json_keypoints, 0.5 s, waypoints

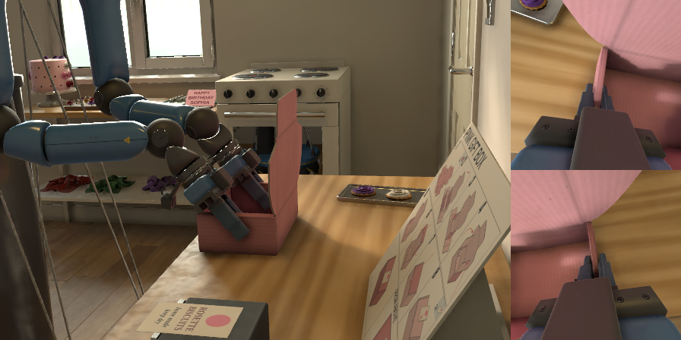R 512 -163 48, 64 -4 -77, 0 -100 5, 15. L 511 62 34, 64 1 -77, 0 -100 -1, 14. Base. Camera 807 -1195 435, -24 94 -25, 97 24 -4
{"right": {"points": [434.5, -158.8, 139.7, 511.5, -145.8, 47.0, 511.6, -180.5, 48.7]}, "left": {"points": [434.4, 61.2, 127.1, 510.6, 45.3, 34.3, 510.6, 78.9, 34.5]}, "base": [0.0, 0.0, 0.000]}

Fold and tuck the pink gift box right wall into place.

{"right": {"points": [435.7, -156.0, 125.3, 512.9, -146.9, 32.6, 512.7, -177.0, 34.5]}, "left": {"points": [434.5, 63.0, 121.2, 511.4, 49.4, 28.9, 511.2, 79.3, 29.2]}}
